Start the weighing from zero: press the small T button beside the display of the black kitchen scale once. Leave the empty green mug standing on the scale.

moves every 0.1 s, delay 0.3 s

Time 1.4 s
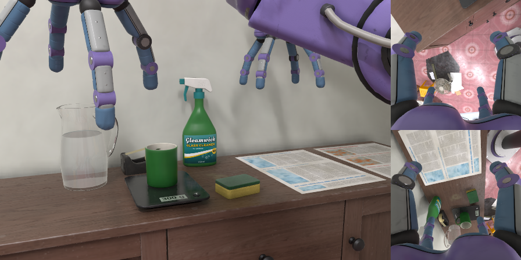C511 R557515499500600500440500420195t500390679i609500679m500609679r391500679 L461508375487596524584498555195t500610679i610500679m500390679r390500679

hold
Rt500509504i495500502m500495502r505500502
Rt500544512i477502509m500477509r523501509
Rt500583508i450504512m499450512r550502512
Rt500607487i440505509m499440509r560503509
Rt500590472i445503502m499445502r555503502
Rt500551475i468502499m500468499r532502499
Ri492501500m500492500r508501500
Rt500506495i499500499m500499499r501500499
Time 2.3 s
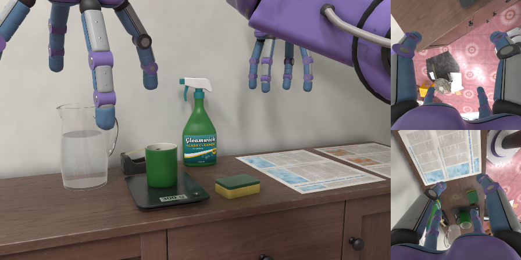C511 R557515499500600500440500420047t500491683i558504691m499558691r442502691 L461508375487596524584498555195t500610679i610500679m500390679r390500679

Rt500496504i494498490m500493490r508499490
Rt500490508i490496469m501485468r515497468
Rt500484510i498495449m501496450r504497450
Rt500478513i505497455m501503456r494498457
Rt500474516i505499475m501494464r488499474
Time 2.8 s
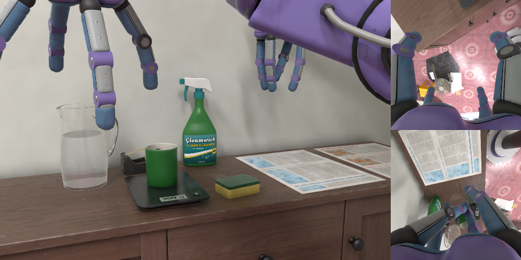C511 R557515499500600500440500420000t500520667i528503678m499529679r474502678 L461508375487596524584498555195t500610679i610500679m500390679r390500679

Rt500487507i505500495m500503485
Rt500497501i503500497r496500496
Ri503500497
R497504497499501501500
R491509493498501503500
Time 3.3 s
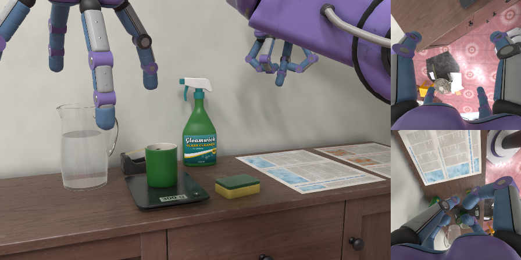C511 R557515499500600500440500420012t500500679i532500635m500532633r467500633 L461508375487596524584498555195t500610679i610500679m500390679r390500679

R484516488497502505500
R478522483496503508500
R473527479494505509500
R470528476493506510500
R468529475493506511500
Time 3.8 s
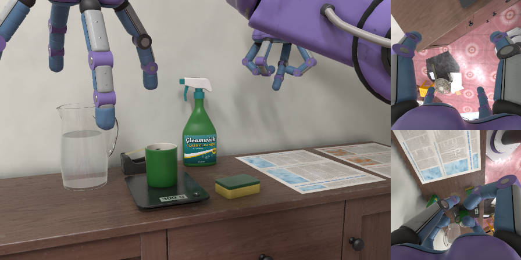C511 R552520495495600497438494421014t500500679i534500632m500534632r466500632 L461508375487596524584498555195t500610679i610500679m500390679r390500679

R469529474493506511500
R469529473492507511500
R468529472492508511500
R469528472492509511500
R469527471492509510500
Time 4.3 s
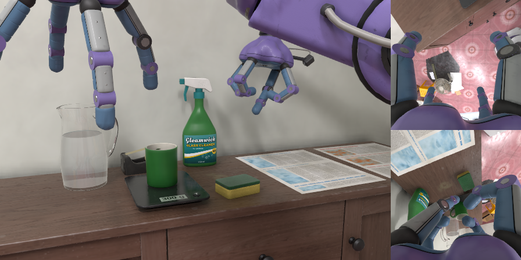C511 R536535482476596486433473430014t500500679i534500632m500534632r466500632 L461508375487596523584498555195t500610679i610500679m500390679r390500679

R469527470491509510500
R470527469490510511500
R473525471491511510500
R476523473492510509500
R479519477493508508500
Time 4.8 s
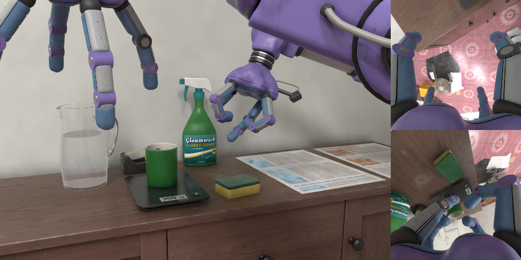C511 R519549466457587477430452447014t500500679i534500632m500534632r466500632 L461508375487596523584498555195t500610679i610500679m500390679r390500679

R484515482494507506500
R489511487495506505500
R492508490497504504500
R496505494498502502500
hold
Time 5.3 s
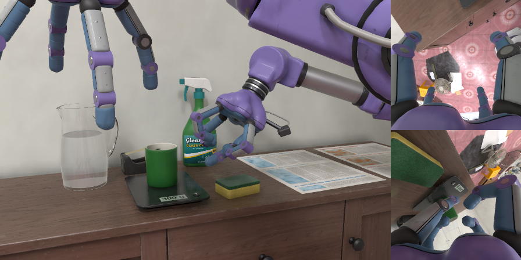C511 R508558454443577473431437466014t500500679i534500632m500534632r466500632 L461508375487596523584498555195t500610679i610500679m500390679r390500679

R500500500
hold
hold
R495510499
R490520498
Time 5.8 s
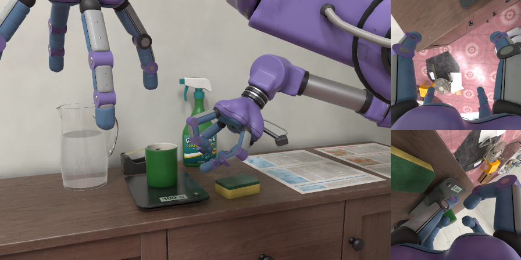C511 R506560451440575473431434469014t500500679i534500632m500534632r466500632 L461508375487596524584498555195t500610679i610500679m500390679r390500679

R489526497
R492525499
R496521499
R499515500
R500511500
R500508500
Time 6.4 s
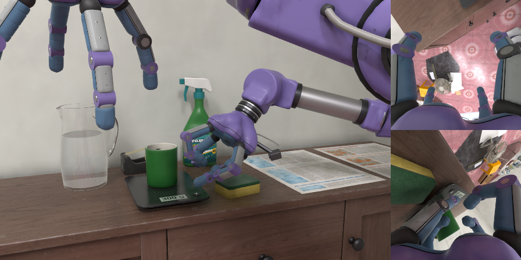C511 R502570451440575472431434469014t500500679i534500632m500534632r466500632 L461508375487596524584498555195t500610679i610500679m500390679r390500679

R500505500
Rt500496503
Rt500494503
R500502500t500493504
Rt500495503
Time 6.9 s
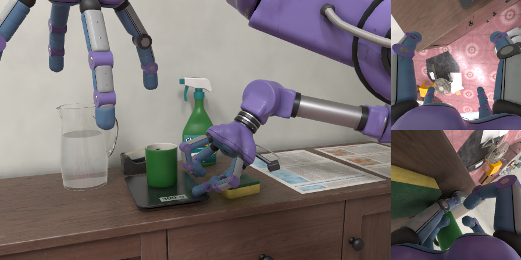C511 R502574451440575473431434469010t500504676i534500632m500534632r466500632 L461508375487596524584498555195t500610679i610500679m500390679r390500679

R500499500t500492505
R500493500t500492504
R502485501
R504475502t500491504
R508467504t500499500
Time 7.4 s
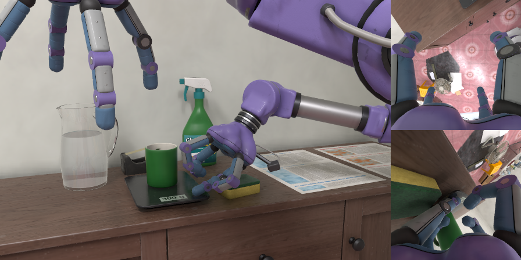C511 R502573451440575473431434469013t500502678i534500632m500534632r466500632 L461508375487596524584498555195t500610679i610500679m500390679r390500679

R513461506t500503498
R519459508t500505498
R523460510t500503499
R525465511
R523471511
